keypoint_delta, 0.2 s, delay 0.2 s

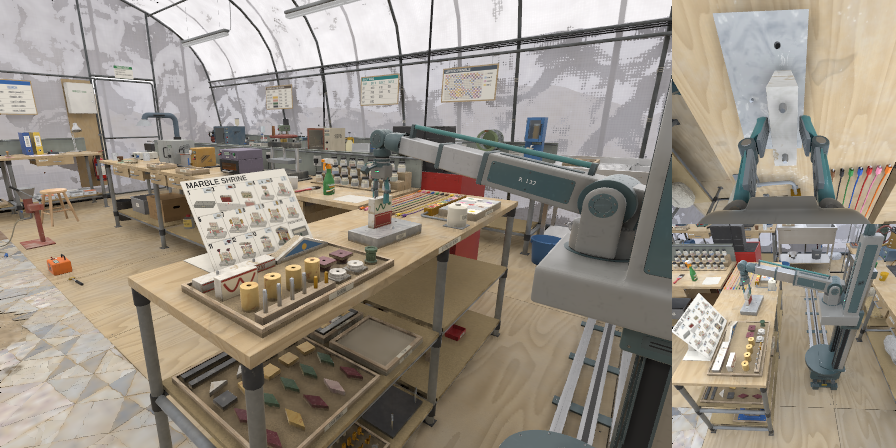R 173 286 1382, 0 100 0, -70 0 71, 40. Base. Camera 1294, 0 27 96, 100 0 0

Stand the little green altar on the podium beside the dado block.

R495444472507499487493499512 B500500500
